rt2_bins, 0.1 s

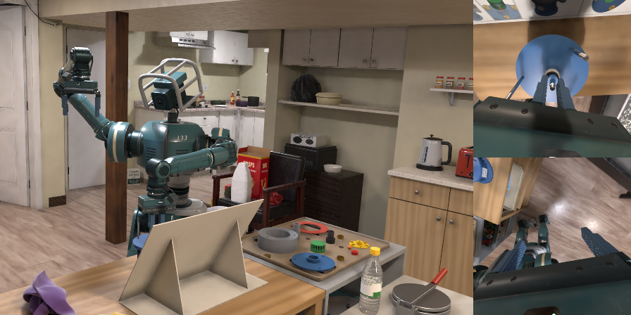R 296 -292 467, 0 0 -100, 0 -100 0, 110. L 591 64 128, 0 -1 -100, 55 -84 1, 18. Base. Camera 2036 377 652, -98 -5 -18, -6 100 5

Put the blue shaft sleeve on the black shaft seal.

0 128 128 128 128 128 128 0 128 128 128 128 128 128 187 128 128 128
